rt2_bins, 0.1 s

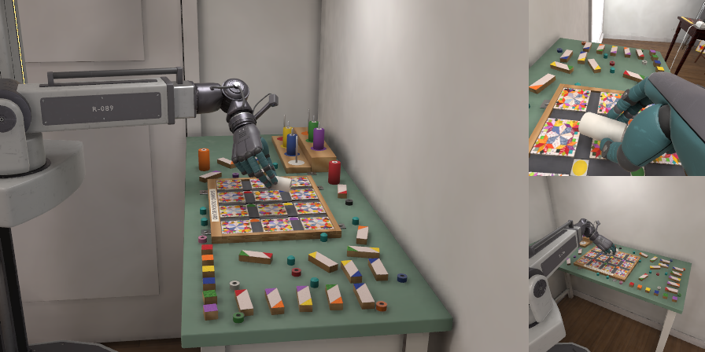R 614 120 85, 50 -5 -86, -1 -100 5, 24, tips 15 28 122, 23 67 122, 6 68 124, -8 29 66, -17 31 58. Base. Camera 814 -1173 557, -16 93 -34, 99 17 0

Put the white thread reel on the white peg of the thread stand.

0 129 132 128 120 137 136 229 128 127 128 128 128 128 128 128 128 128 128 128 128 128 128 128 128 128
